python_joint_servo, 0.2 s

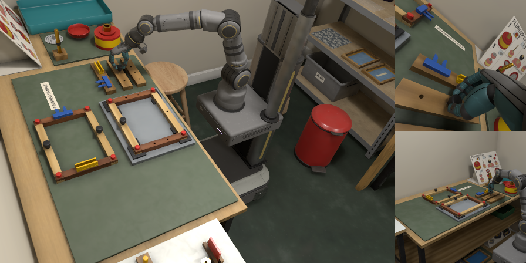R joints -5 13 -36 94 15 39 -12, 510 -206 63, 0 0 -100, 91 -42 -1, 16, tips 13 24 105, 19 52 105, 5 53 106. Torso joints 327. Base. Camera 960 970 985, -43 -56 -71, -86 50 13
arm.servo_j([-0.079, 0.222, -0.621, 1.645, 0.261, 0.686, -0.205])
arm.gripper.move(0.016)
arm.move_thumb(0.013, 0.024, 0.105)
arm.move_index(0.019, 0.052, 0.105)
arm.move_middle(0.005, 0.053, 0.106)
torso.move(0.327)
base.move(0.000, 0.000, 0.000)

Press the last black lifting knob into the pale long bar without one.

arm.servo_j([-0.110, 0.137, -0.597, 1.633, 0.227, 0.769, -0.245])
arm.gripper.move(0.001)
arm.move_thumb(0.015, 0.047, 0.097)
arm.move_index(0.018, 0.041, 0.101)
arm.move_middle(0.005, 0.040, 0.100)
